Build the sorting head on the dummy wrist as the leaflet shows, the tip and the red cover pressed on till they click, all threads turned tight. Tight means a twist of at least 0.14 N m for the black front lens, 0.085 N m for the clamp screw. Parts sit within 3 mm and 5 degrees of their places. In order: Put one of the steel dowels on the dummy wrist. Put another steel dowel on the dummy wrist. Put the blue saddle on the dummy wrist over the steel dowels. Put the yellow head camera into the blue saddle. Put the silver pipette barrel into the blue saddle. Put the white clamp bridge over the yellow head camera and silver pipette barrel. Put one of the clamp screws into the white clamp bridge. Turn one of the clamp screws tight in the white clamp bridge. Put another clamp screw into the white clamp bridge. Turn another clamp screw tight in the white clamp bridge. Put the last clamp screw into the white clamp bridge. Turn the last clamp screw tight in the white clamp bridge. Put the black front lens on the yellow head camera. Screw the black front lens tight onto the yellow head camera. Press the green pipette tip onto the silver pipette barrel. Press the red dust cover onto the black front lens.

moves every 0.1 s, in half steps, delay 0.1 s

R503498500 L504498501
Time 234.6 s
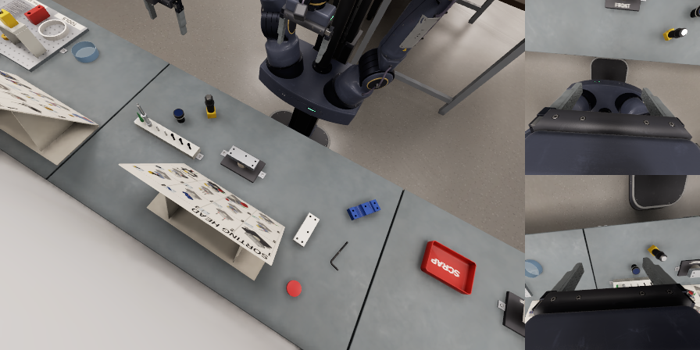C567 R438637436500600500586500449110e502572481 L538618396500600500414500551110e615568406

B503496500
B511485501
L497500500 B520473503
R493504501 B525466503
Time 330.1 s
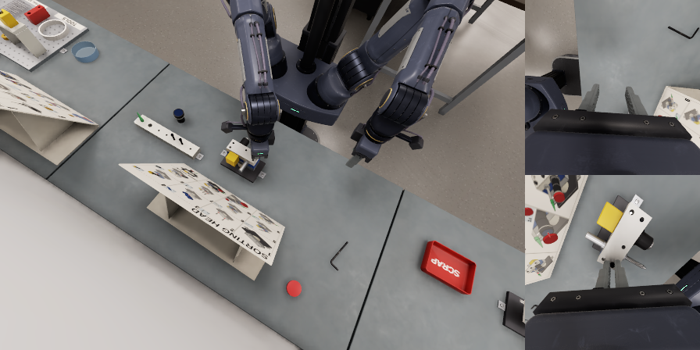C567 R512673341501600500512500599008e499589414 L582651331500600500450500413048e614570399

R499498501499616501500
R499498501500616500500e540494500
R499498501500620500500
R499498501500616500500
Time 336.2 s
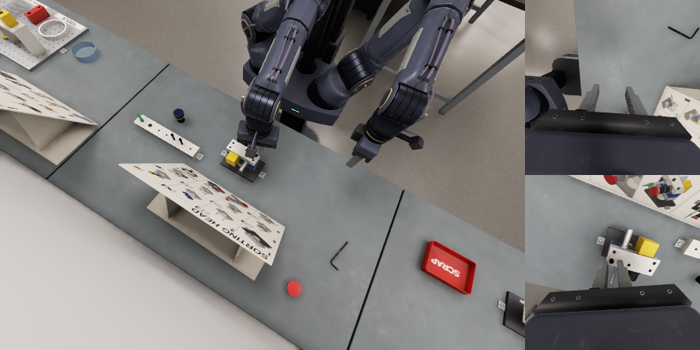C567 R510668341500600500400500506016e536593414 L582651331500600500450500413048e614570399

R462488513500420500500
R458492514500412500500
R456494516500406500500
R455496517499402499500e455482509
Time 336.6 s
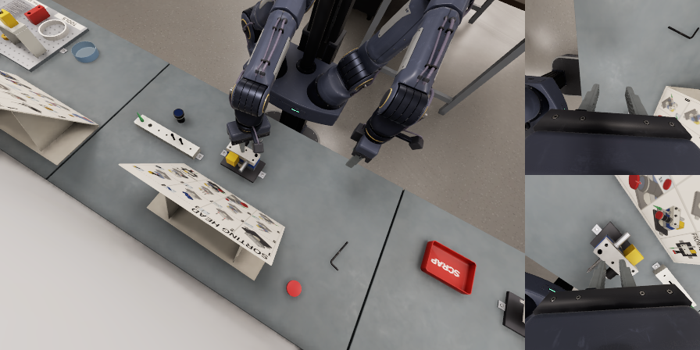C567 R502666344500600501414500448024e527588415 L582651331500600500450500413048e614570399

R453498516499404499500
R456500516500406500500
R456500516500404500500
R455500514500404500500
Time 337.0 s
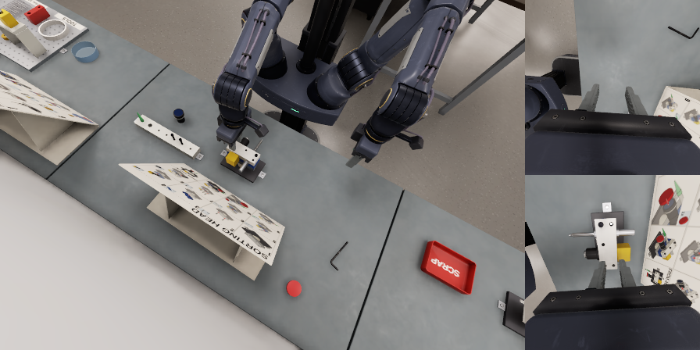C567 R493666347500600501470501405024e516585418 L582651331500600500450500413048e614570399

R455502514500404500500
R456502516500404500500
R455502517500404500500
R456502516500406500500
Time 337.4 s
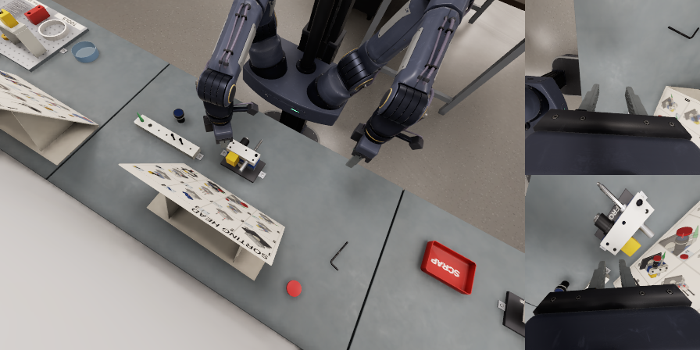C567 R484667349500600501532501405024e508583419 L582651331500600500450500413048e614570399

R455502514499404499500
R455502514499402499500
R453504516500402500500e458502509
R456504516500404500500e463504509
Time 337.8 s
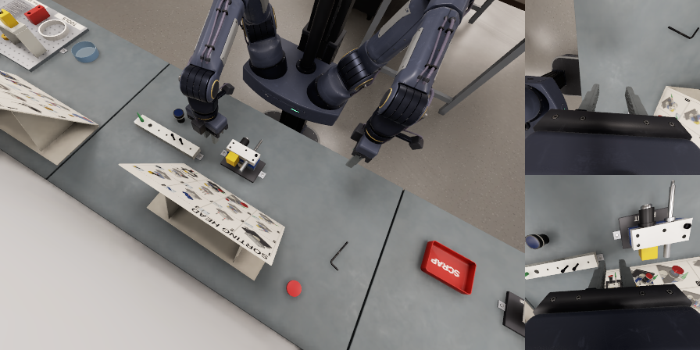C567 R474667351500600501586500449024e497583422 L582651331500600500450500413048e614570399

R456506516500402500500
R456506516499402501500
R455506514499404501500
R456506516500406500500
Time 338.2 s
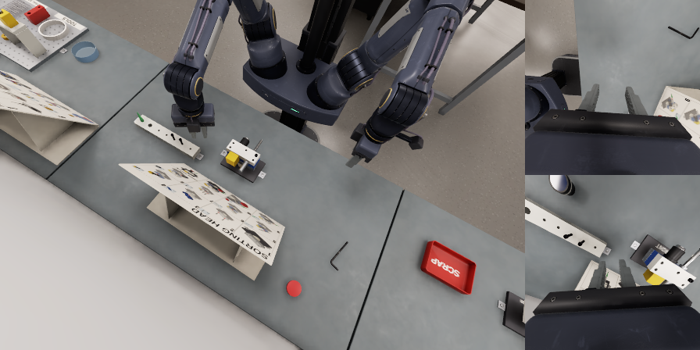C567 R464669355500600500596500527024e486584425 L582651331500600500450500413048e614570399

R456508516500404500500
R455510514500402500500
R455512514499404501500
R459516513499412501500
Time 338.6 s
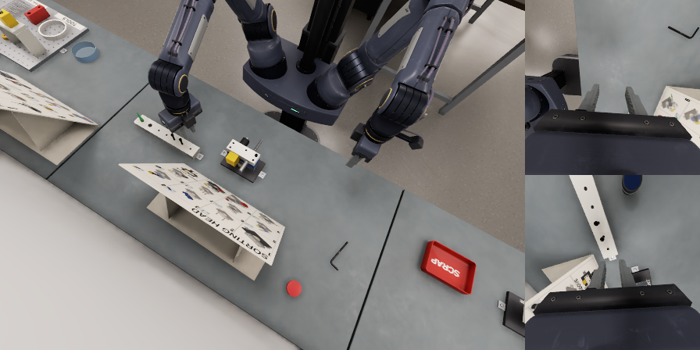C567 R454671357500600501555500583024e477586428 L582651331500600500450500413048e614570399

R462522513500418500500
R473528510500438500500
R483532509500458500500
R493524504500480500500
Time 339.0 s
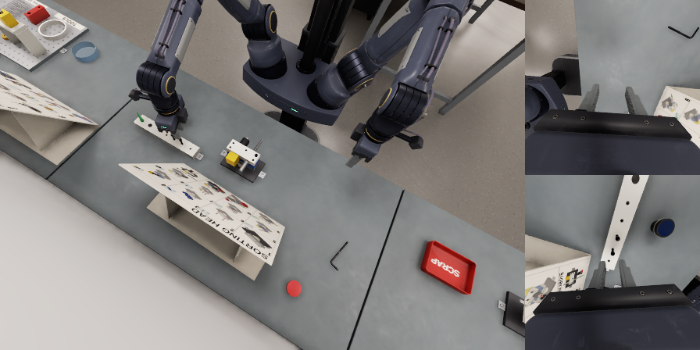C567 R447676359500600500509500600024e471589429 L582651331500600500450500413048e614570399

R499516501
R500510503
R500504503
hold
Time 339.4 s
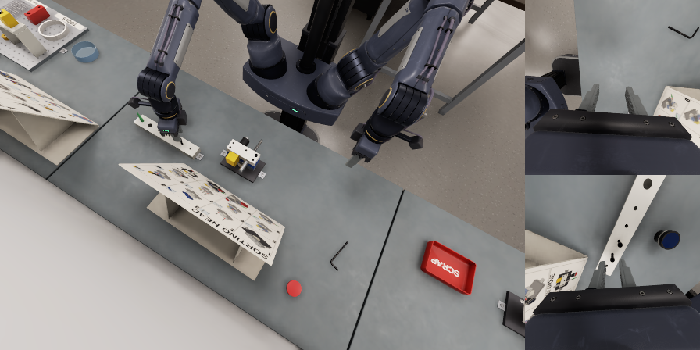C567 R446680359500600500500500600024e470591428 L582651331500600500450500413048e614570399

hold
R500510503
R497522503
R497526503
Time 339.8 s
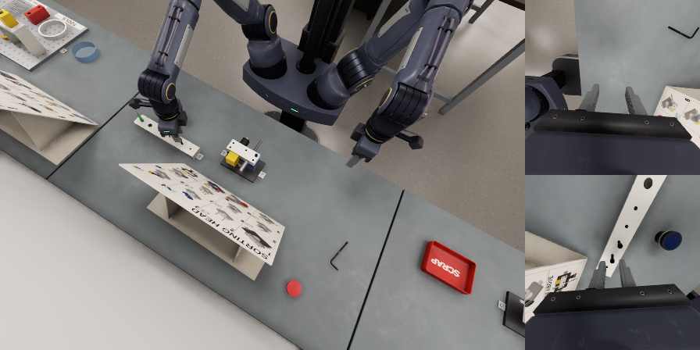C567 R446683359500600500500500600024e469591427 L582651331500600500450500413048e614570399

R500522503
R501514501
hold
hold
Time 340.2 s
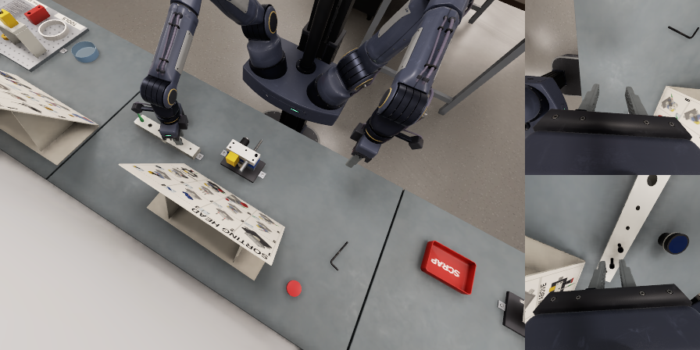C567 R446686359500600500500500600024e469593426 L582651331500600500450500413048e614570399

R500498503499500499476
hold
hold
hold
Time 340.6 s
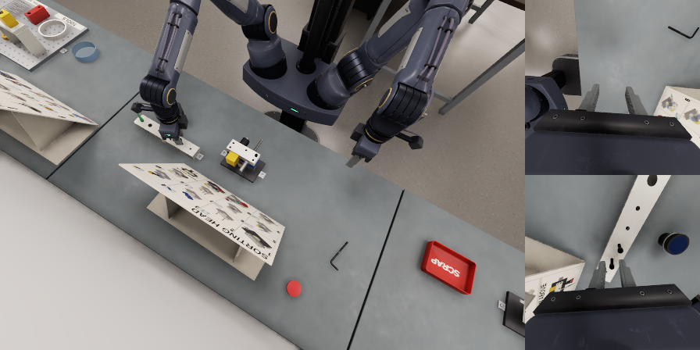C567 R446686360501600500500500600024e468593427 L582651331500600500450500413048e614570399

hold
hold
hold
hold
R501482501
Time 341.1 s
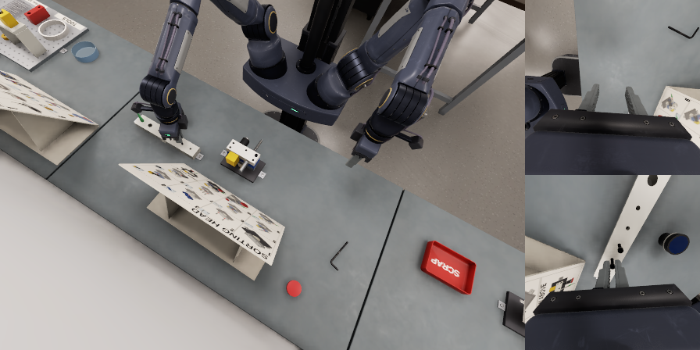C567 R446686360500600500500500600008e468593427 L582651331500600500450500413048e614570399

R501464501
R501444501
R506432500500496500500e517480511
R527426496500480500500
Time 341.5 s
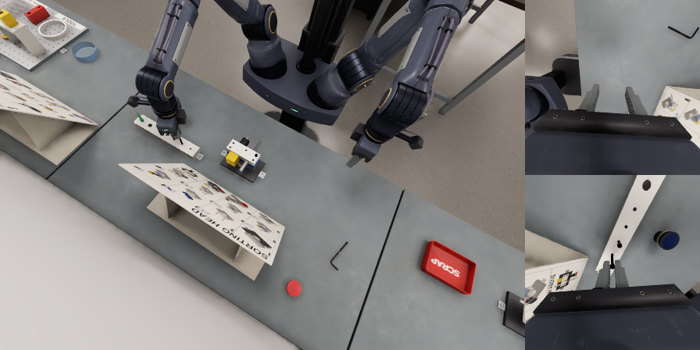C567 R446675359500600500499500600008e471589429 L582651331500600500450500413048e614570399

R552430490500460500500
R582440482500436500500
R606450475500418500500
R614462472500412500500
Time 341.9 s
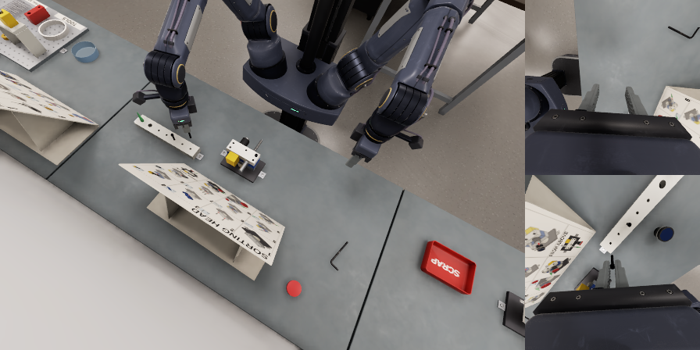C567 R462662356500600500457500590008e475585431 L582651331500600500450500413048e614570399

R620466472500408500500
R621470474500408500500
R616474474499410501500
R609482475500416500500
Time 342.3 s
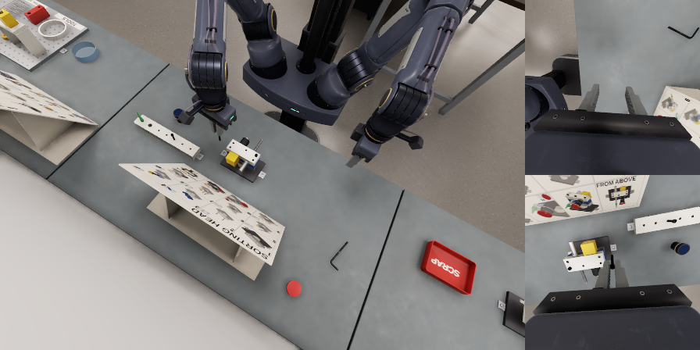C567 R485657350500600500413500550008e480584428 L582651331500600500450500413048e614570399

R593492480500426500500
R569506484499446499500
R542518491499468499500
R518520498499486499500
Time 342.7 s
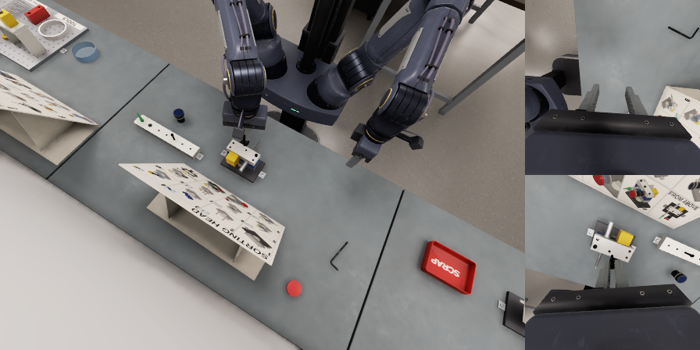C567 R502656346500600500400500504008e485586422 L582651331500600500450500413048e614570399

R504516501
R499510504500500500500
hold
R499500501
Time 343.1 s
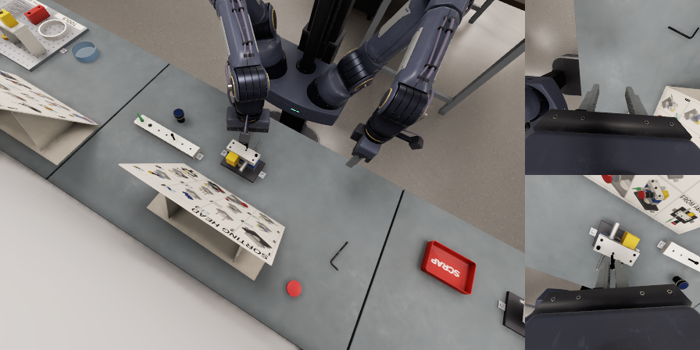C567 R504660346500600500400500500008e485587421 L582651331500600500450500413048e614570399

hold
R500500503
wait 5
R499500501
R497502500
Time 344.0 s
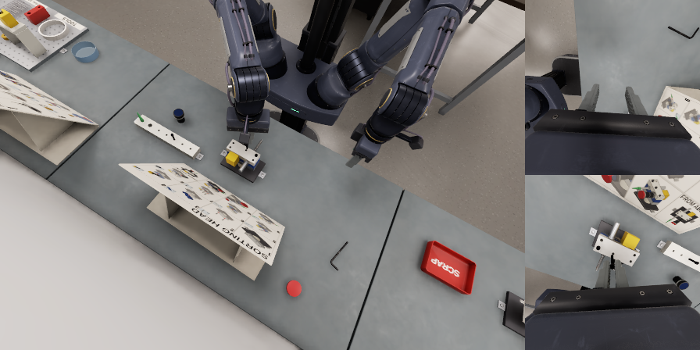C567 R504660346500600500400500500008e485587421 L582651331500600500450500413048e614570399

R497502500
R496502501
R497504503
R499508501
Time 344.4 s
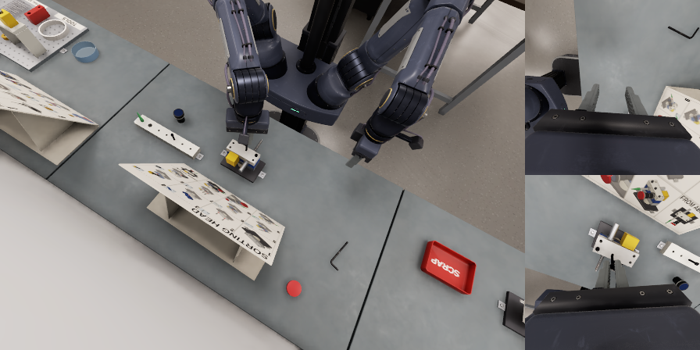C567 R503660345500600500400500500008e484588421 L582651331500600500450500413048e614570399

R500508503
R500508503
R500508503
R500510503
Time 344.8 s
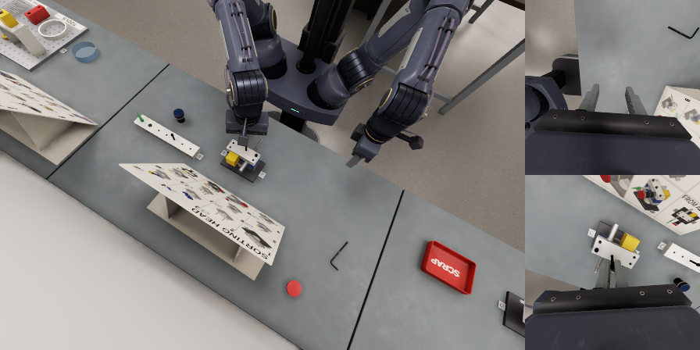C567 R503662345500600500400500500008e484588420 L582651331500600500450500413048e614570399

R500510503
R500510503
R500508503
R500508503
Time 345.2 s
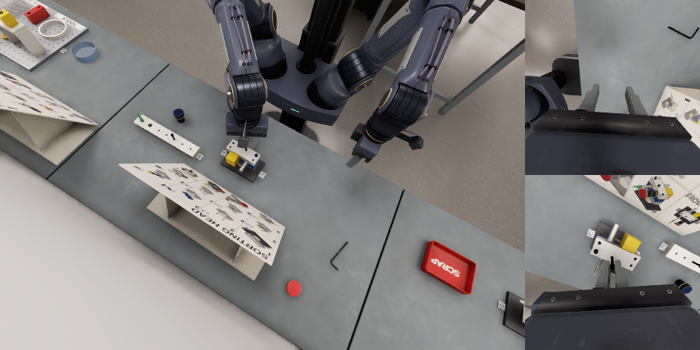C567 R503665345500600500400500500008e484589420 L582651331500600500450500413048e614570399

R500510503
R500510500
R500510500
R500510503
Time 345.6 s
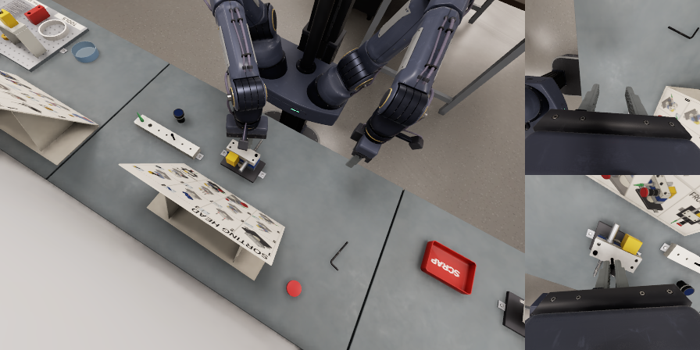C567 R503667345500600500400500500008e484589419 L582651331500600500450500413048e614570399

R500510503
R500510503
R500510503
R500510503
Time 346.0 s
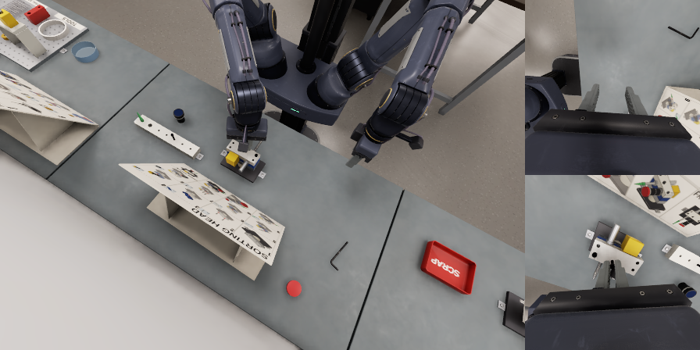C567 R503670345500600500400500500008e484590418 L582651331500600500450500413048e614570399

R500510503
R500510503
R500510503
R500510503
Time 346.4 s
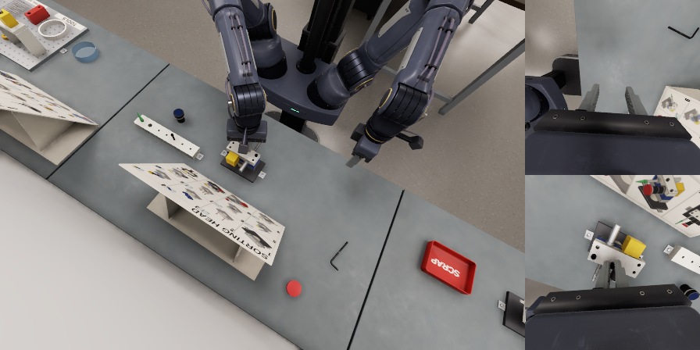C567 R503672345500600500400500500008e483591418 L582651331500600500450500413048e614570399

R499508501
R499506501501500499500
R499498501500500500500
hold
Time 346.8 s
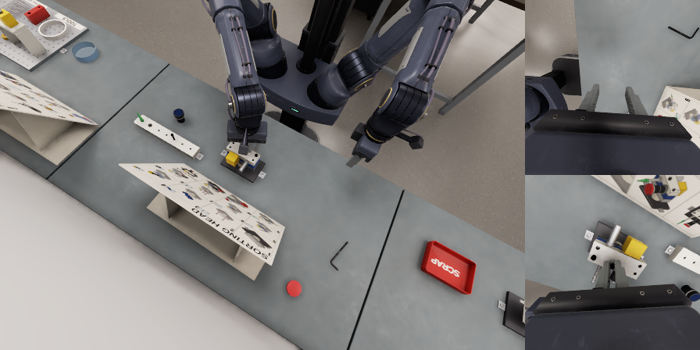C567 R504673345500600500400500500008e483591417 L582651331500600500450500413048e614570399

hold
hold
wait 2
R497500503500550500500
R499500501500600500500
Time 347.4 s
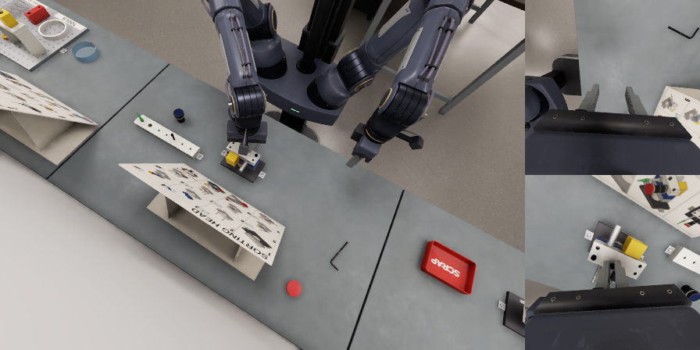C567 R504673345500600500400500504008e484590418 L582651331500600500450500413048e614570399

R500500503500620500500
R500500503500622500500
R501500501501622499500
R501500501501622499500
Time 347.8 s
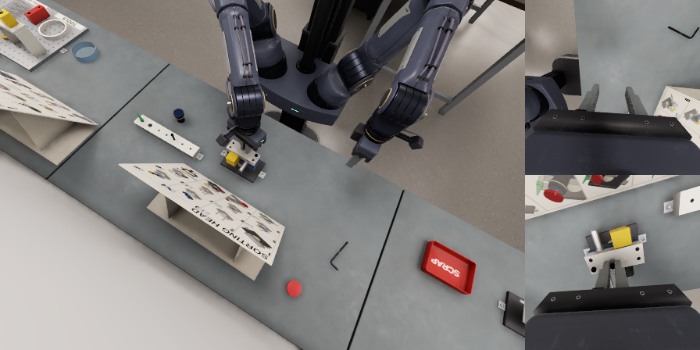C567 R503673345500600500439500579008e490588418 L582651331500600500450500413048e614570399

R503500500500620500500
R503500500500620500500
R501500499500624500500e541492498
R503500497500624500500
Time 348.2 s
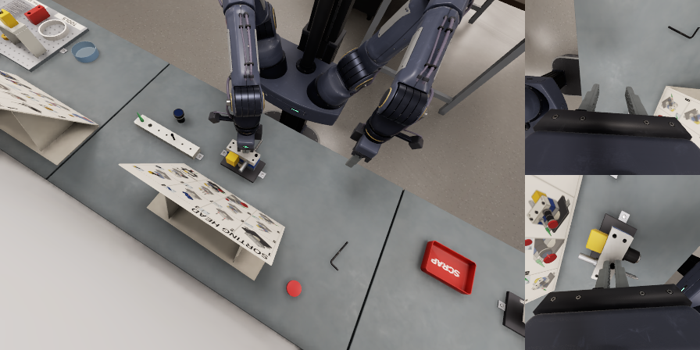C567 R503673346501600501523499597008e497586418 L582651331500600500450500413048e614570399

R503500497499622501500
R501500496497620500500
R501500496497622500500
R500500494497620500500
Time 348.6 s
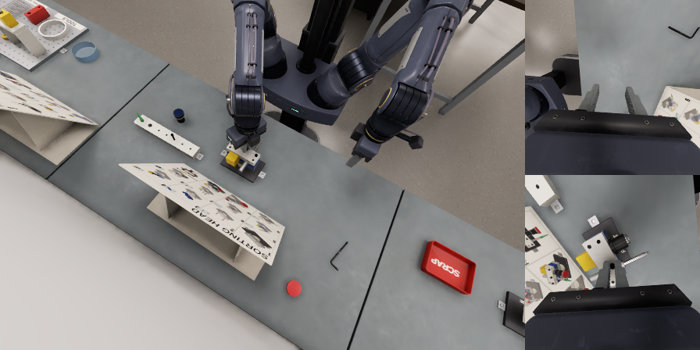C567 R503673346501600501591499542008e504584418 L582651331500600500450500413048e614570399

R500500494499620501500
R499500493499620501500e545502494
R499500493497622500500
R497500494496622501500
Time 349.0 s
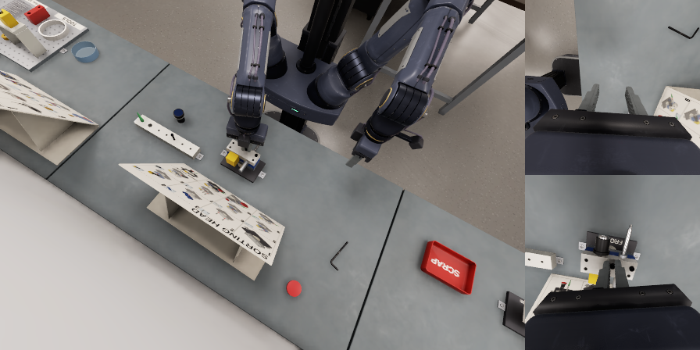C567 R504673346501600502589500455008e513585417 L582651331500600500450500413048e614570399

R497500494497620503500
R496500496499622501500
R496500496499622501500
R496500496497622503500e547514493
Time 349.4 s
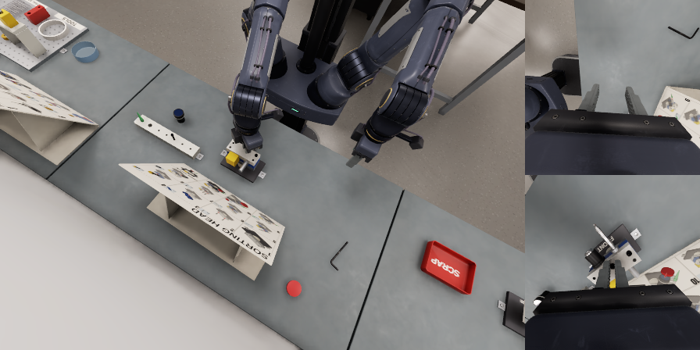C567 R504673346501600501532501405008e519586417 L582651331500600500450500413048e614570399

R494500497497622503500
R494500497499622501500
R496500499499620501500
R496500499499620501500
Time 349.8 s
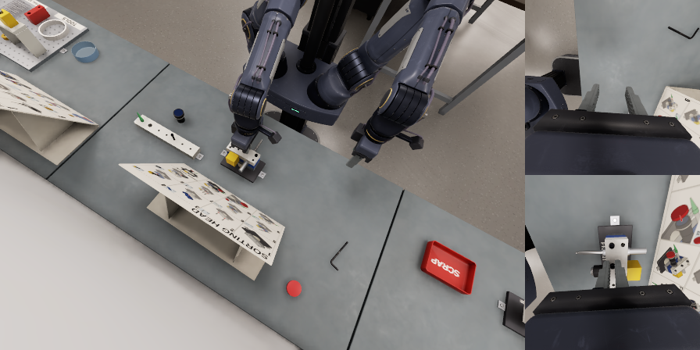C567 R504673346501600501437501422008e529589415 L582651331500600500450500413048e614570399

R497500500500624503500e542524488
R497500500500616503510
R497500500499572501507
R499498501499526501500
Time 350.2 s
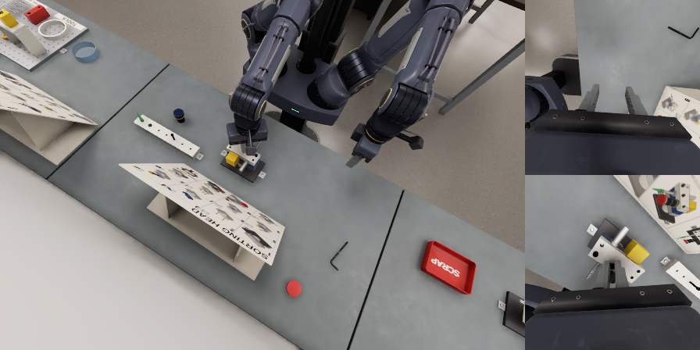C567 R504673345500600501400500495008e536593413 L582651331500600500450500413048e614570399

hold
R499500501
hold
hold
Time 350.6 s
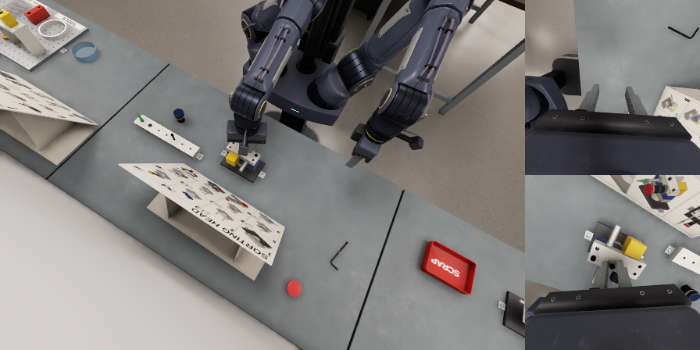C567 R503673345500600500400500500015e536593413 L582651331500600500450500413048e614570399

hold
hold
R499496504499450499500
R499494507499400499500e472480509
R499496507500380500500
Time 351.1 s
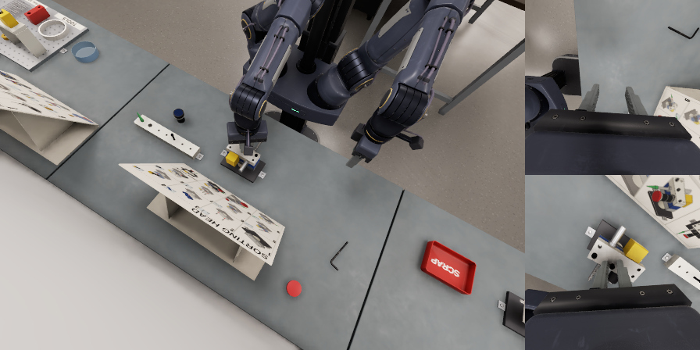C567 R503673346500600500406500465015e533591414 L582651331500600500450500413048e614570399

R499498504500378500500
R499498501500378500500
R499498501500380500500
R500498503500376500500
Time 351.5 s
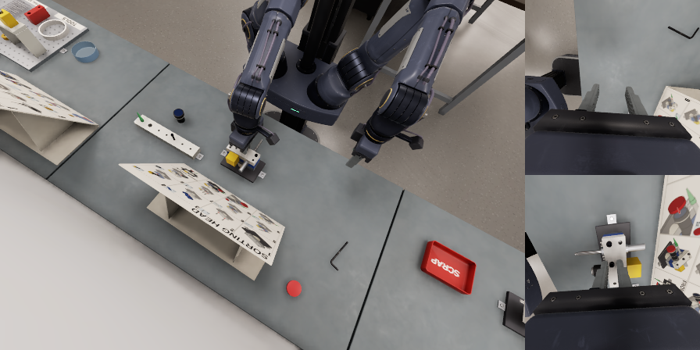C567 R503673346500600501468500405015e525587416 L582651331500600500450500413048e614570399

R500498503500378500500
R500498503499378499500e465490504
R500498503499380499500
R499498504499378501500
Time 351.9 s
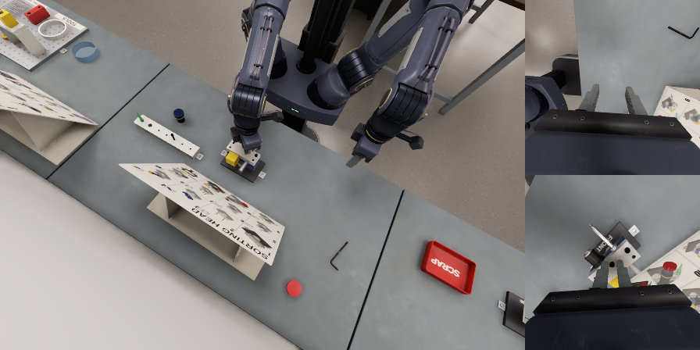C567 R504673346500600500554500416015e517585417 L582651331500600500450500413048e614570399

R497500503499378501500
R499498501500378500500
R500498503500380500500
R500498503500380500500
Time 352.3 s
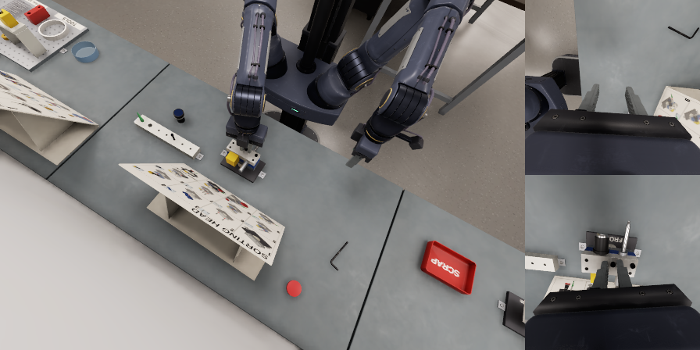C567 R503673346500600500600500490015e508584418 L582651331500600500450500413048e614570399

R500498503500378500500
R499498501500378500500
R500498503500378500500e469506500
R500500503499378499500
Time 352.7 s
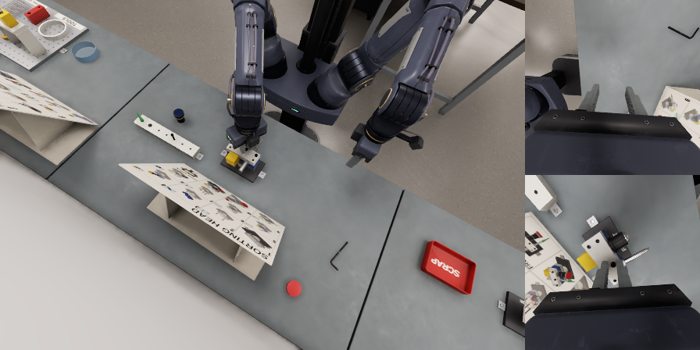C567 R503673346500600500570500572015e500585418 L582651331500600500450500413048e614570399

R500500503499378499500
R499500504499378501500
R500498503499378501500
R500498503500378500500
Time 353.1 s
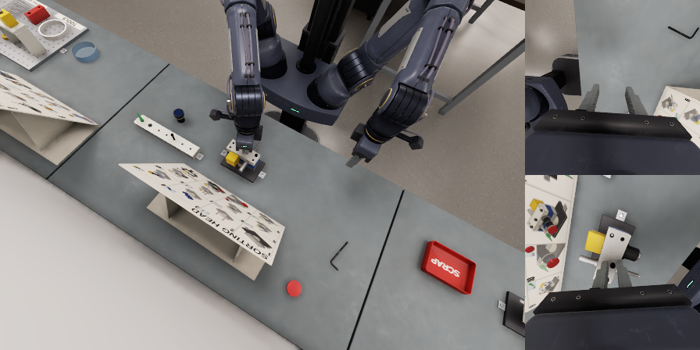C567 R503673346500600500487500599015e493586419 L582651331500600500450500413048e614570399

R500498503500378500500e473512496
R500500503500378500500
R500500503500378500500
R499498501499380499500
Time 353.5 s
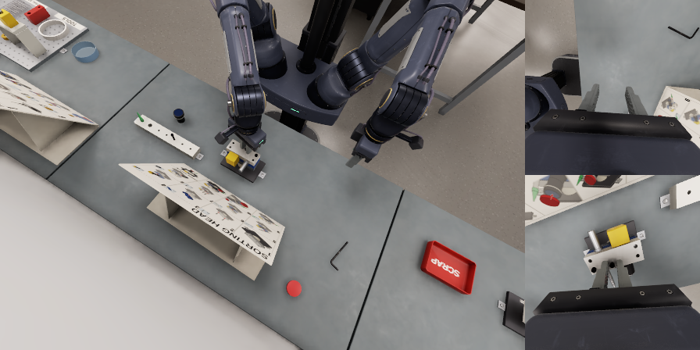C567 R503673346500600501415500552015e486589418 L582651331500600500450500413048e614570399

R500498503499386499485
R500498503500426500500
R500500503500474500500
hold
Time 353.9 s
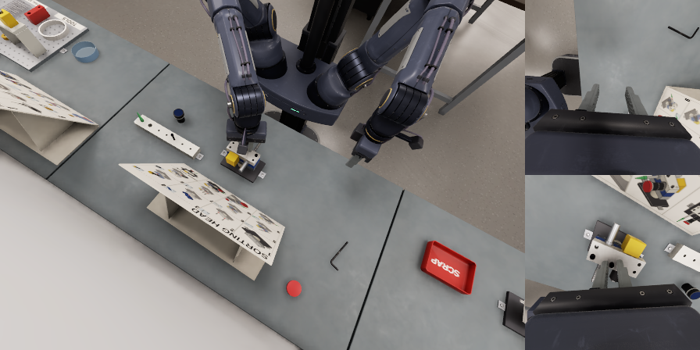C567 R503673346500600501400500500009e483591418 L582651331500600500450500413048e614570399

hold
hold
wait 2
R497500503500552500500
R497500503500602500500
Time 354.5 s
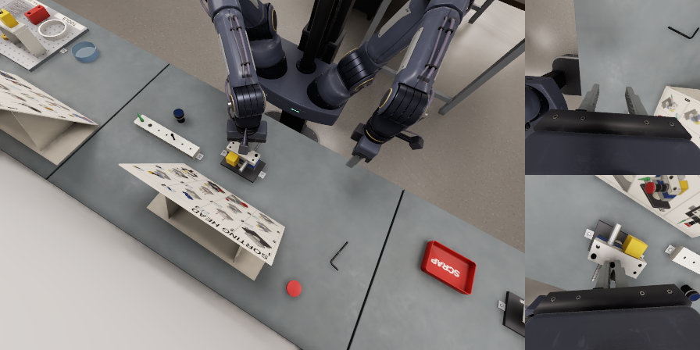C567 R504673346501600500401501513008e483591418 L582651331500600500450500413048e614570399

R497500503500622500500
R497500503501622501500e538484501
R499500501501622501500
R499500501501622501500
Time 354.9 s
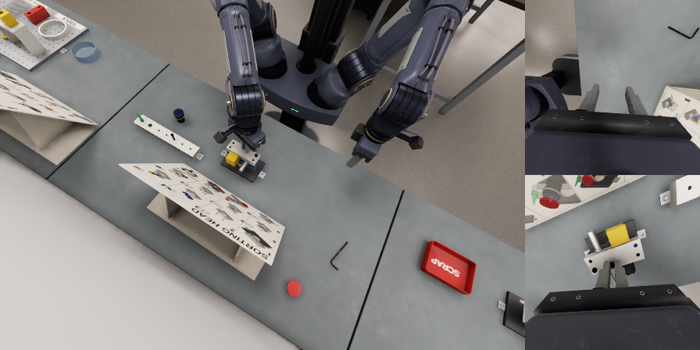C567 R504673346501600500439500579008e488588418 L582651331500600500450500413048e614570399

R499500501500622500500
R499500501500622500500
R499500501501620501500
R499500501501620501500
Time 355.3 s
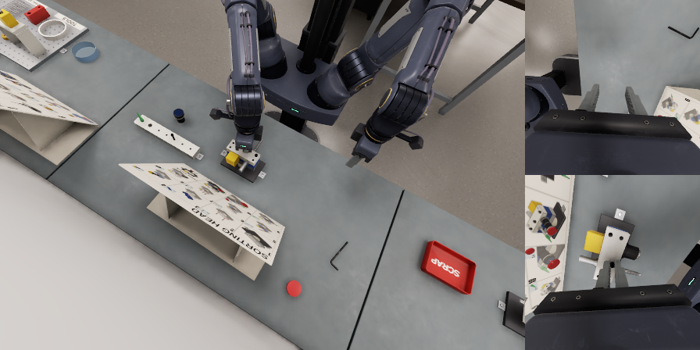C567 R504673346501600500524500597008e495586419 L582651331500600500450500413048e614570399

R499500501500622500500
R499500501499620501500
R499500501500620500500e542496497
R497500500500622500500
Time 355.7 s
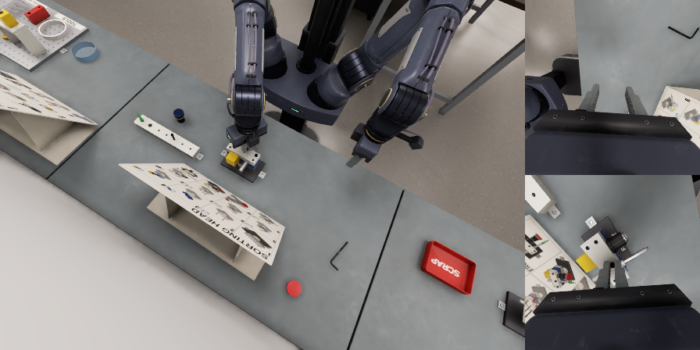C567 R504673346501600500595499531008e504584419 L582651331500600500450500413048e614570399

R497500500500620500500
R497500500500620500500
R497500500500624500500
R497500500501622501500
